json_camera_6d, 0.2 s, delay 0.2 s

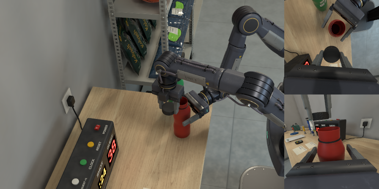R 146 83 1567, -85 48 -23, -51 -58 64, 100. L 102 51 1458, 8 70 71, 86 30 -40, 53. Camera 1305, -8 -70 -71
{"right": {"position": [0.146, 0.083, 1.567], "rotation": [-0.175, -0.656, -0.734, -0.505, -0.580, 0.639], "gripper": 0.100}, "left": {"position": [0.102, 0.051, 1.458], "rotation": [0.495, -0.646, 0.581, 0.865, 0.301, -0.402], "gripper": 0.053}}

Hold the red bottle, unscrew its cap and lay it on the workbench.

{"right": {"position": [0.178, 0.066, 1.576], "rotation": [-0.174, -0.656, -0.734, -0.505, -0.580, 0.639], "gripper": 0.100}, "left": {"position": [0.042, 0.156, 1.452], "rotation": [0.909, -0.342, 0.237, 0.408, 0.622, -0.668], "gripper": 0.043}}
